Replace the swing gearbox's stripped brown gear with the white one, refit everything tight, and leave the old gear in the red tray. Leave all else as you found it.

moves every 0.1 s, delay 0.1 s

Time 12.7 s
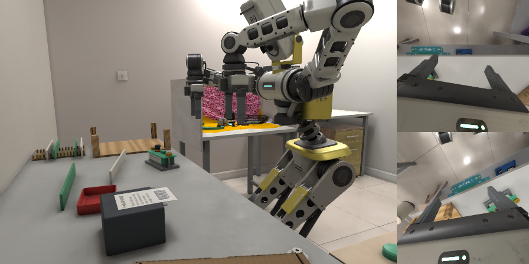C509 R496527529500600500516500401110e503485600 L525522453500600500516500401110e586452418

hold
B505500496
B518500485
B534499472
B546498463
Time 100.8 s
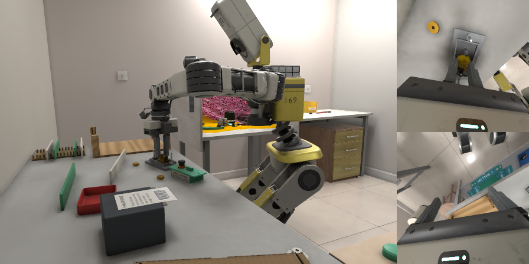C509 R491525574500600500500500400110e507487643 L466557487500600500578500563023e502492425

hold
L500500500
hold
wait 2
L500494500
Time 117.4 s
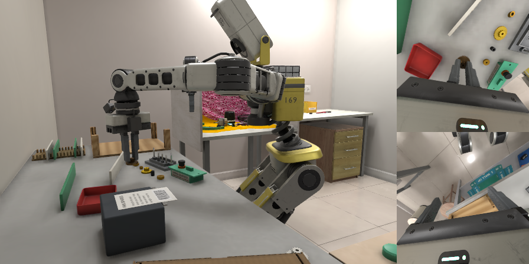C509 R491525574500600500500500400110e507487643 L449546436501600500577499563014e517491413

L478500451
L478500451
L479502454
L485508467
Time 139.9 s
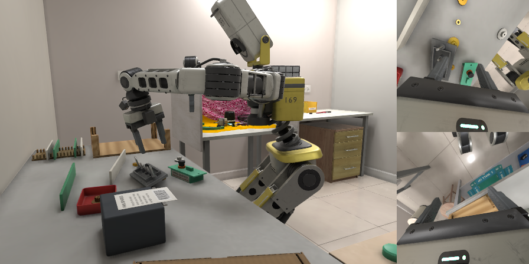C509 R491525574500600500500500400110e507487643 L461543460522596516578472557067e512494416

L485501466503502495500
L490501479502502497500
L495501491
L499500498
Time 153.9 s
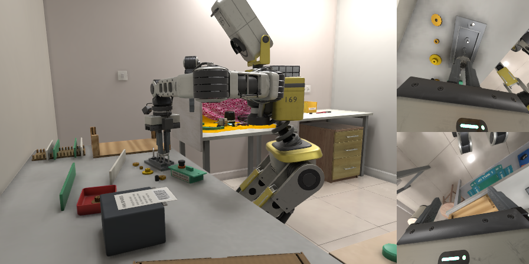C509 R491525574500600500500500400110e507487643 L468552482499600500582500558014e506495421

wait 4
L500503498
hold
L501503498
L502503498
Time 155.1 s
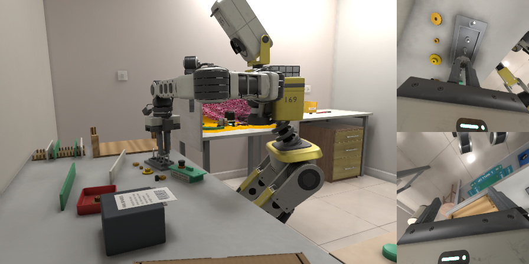C509 R491525574500600500500500400110e507487643 L468553482499600500582501558014e506495421

L499499502
L498500501
L498500500
hold
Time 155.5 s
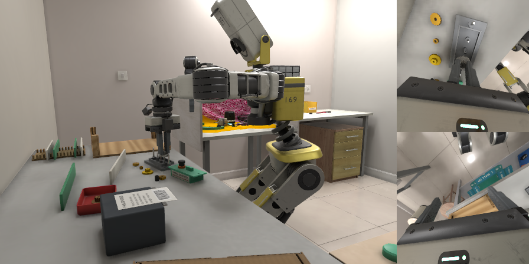C509 R491525574500600500500500400110e507487643 L468553482500600500582500558014e506495421

hold
L499501500
L500502501
hold
hold
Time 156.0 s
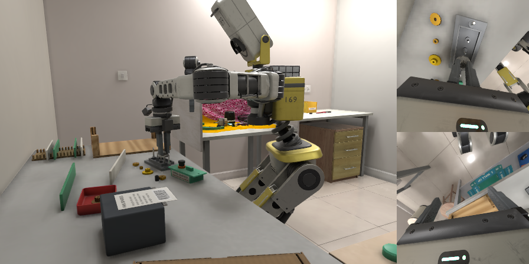C509 R491525574500600500500500400110e507487643 L468554482500600500582500558014e506496421

hold
L500508501
L500515501
L500516500
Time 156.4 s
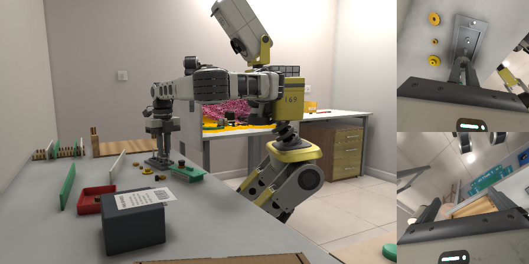C509 R491525574500600500500500400110e507487643 L468556482500600500582500558014e506496421

L500513500
L500507500
hold
hold
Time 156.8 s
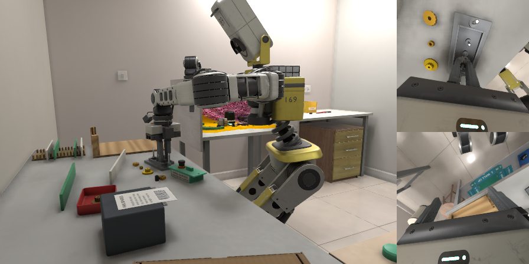C509 R491525574500600500500500400110e507487643 L468560483499600500582500558013e506498421

L500501500500500500510
L500500500500500500505
hold
hold
L500496500
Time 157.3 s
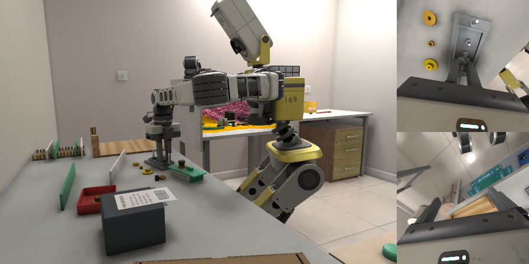C509 R491525574500600500500500400110e507487643 L468560483500600500582500558018e506498421

L500491500
L500483496500497500509
L499475490500492500500
L499477481500481500500
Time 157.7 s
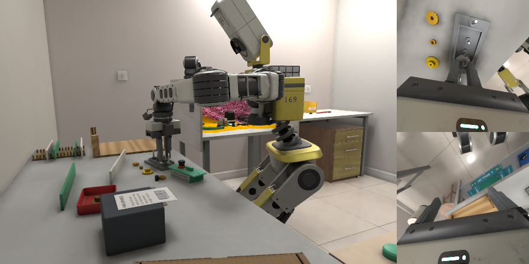C509 R491525574500600500500500400110e507487643 L468556482499600500581500559018e506497421

L498486473500466500500
L497495466500457499500e520497485
L496499462500455500500e522497485
L497500461500454500500
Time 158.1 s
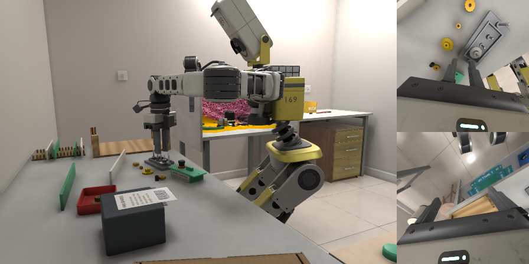C509 R491525574500600500500500400110e507487643 L467549471500600500547500588027e513494415

L497500461500454500500
L497502463500455500500
L498506466500456500500
L498511474499466500500
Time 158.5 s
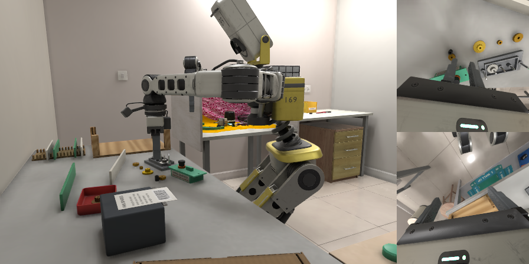C509 R491525574500600500500500400110e507487643 L466550454499600500480499598027e523495409

L499517485499484500500
L499516493500496500500
hold
hold
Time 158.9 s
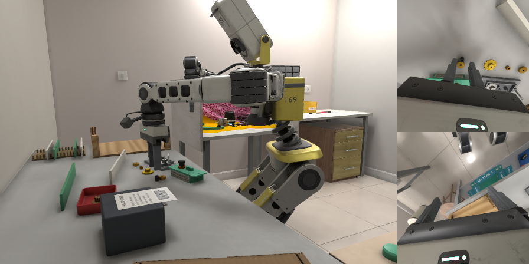C509 R491525574500600500500500400110e507487643 L465556446500600500451500587027e526497408

hold
hold
L500508500
L501516500500501499500
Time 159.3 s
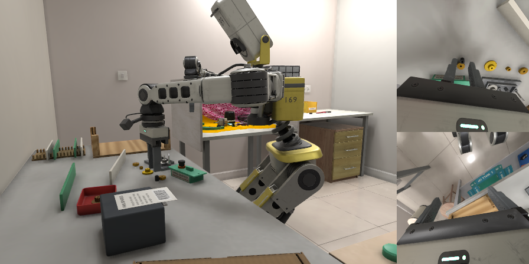C509 R491525574500600500500500400110e507487643 L465556446499600500451500587027e526497408

L501519500
L500517501
L500510500
hold
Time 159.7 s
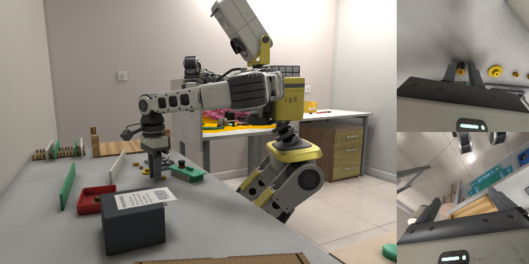C509 R491525574500600500500500400110e507487643 L465564446501600500452500588027e526499408

hold
L500500500500500500479
hold
hold
hold
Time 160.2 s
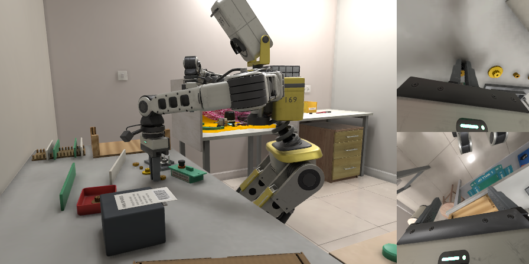C509 R491525574500600500500500400110e507487643 L465564446500600500452500588010e526499408

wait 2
L500497500
L500491500
L500479500e501492499
Re500500500 L500468502500502500500e501488500
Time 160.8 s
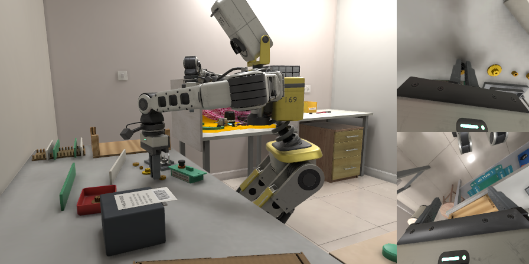C509 R491525574500600500500500400110e507487643 L465561446501600500452500588010e526499408

L501467509500510500500
L501474519499521500500
L501484529499533500500
L502494537500542500500
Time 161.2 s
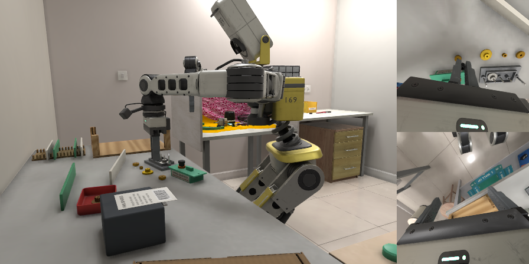C509 R491525574500600500500500400110e507487643 L466548452500600499472501596010e524495409

L503500540501546499500
L502500541501546500500
L502500541500546500500e476497516
L502500540500546500500e475496519
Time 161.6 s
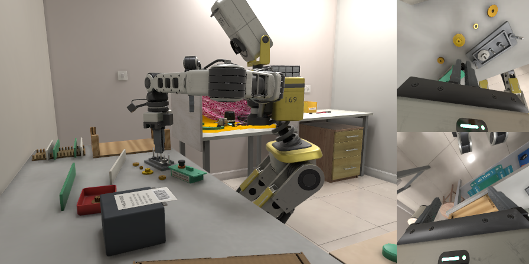C509 R491525574500600500500500400110e507487643 L467548469500600500539500592010e515494414

L502500535500540500500e479497517
L501500527501530500500
L501500515501517500500
hold
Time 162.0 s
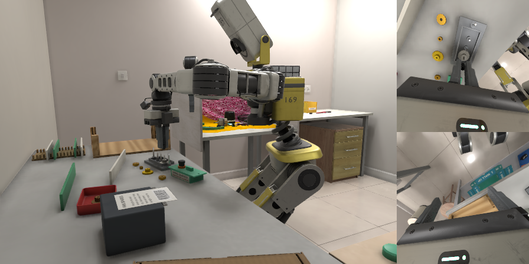C509 R491525574500600500500500400110e507487643 L467548483500600500581500559010e506493421

L500500500
hold
L500502500
L500510499500499500500
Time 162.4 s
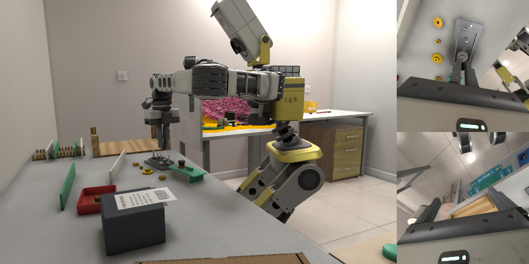C509 R491525574500600500500500400110e507487643 L467548483500600500582500557010e505493422

L500517499500498500500
L500517499
L500512500
L500506500
